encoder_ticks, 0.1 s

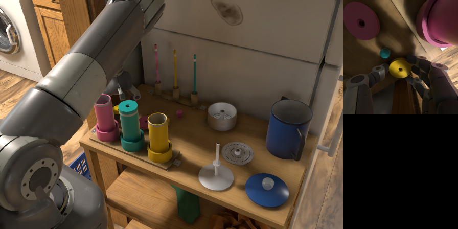R joints -3 68 43 85 -70 50 -91, 604 352 27, 7 11 -99, -82 58 0, 57, tips 0 -42 176, 30 24 178, 0 38 178, -30 25 178. Torso joints 852. Base. Camera -95 -447 823, 61 48 -62, 60 -80 -3
2009,2817,2534,3018,1252,2613,1015,57,0,-42,176,30,24,178,0,38,178,-30,25,178,852,0,0,2048

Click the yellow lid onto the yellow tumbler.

2008,2817,2532,3020,1250,2609,1018,39,0,-25,172,30,16,176,0,29,176,-30,17,176,852,0,0,2048
